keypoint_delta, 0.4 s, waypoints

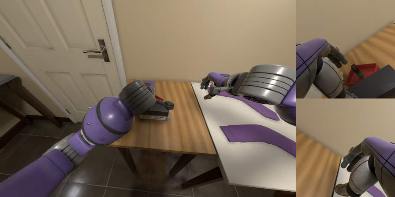R 251 282 331, 3 95 30, 11 -30 95, 36, tips 15 22 125, 23 72 125, 6 72 125, -10 40 66. L 11 320 330, 6 95 30, -10 31 -95, 73, tips 15 -3 124, 21 -90 126, 4 -90 126, -13 -90 122. Camera 450, 0 70 72, 100 0 0

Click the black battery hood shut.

R499500500501498504500501496t500500500i500500500m500499500r500500500 L445465519500499504499502495t500500500i500500500m500500500r500499500
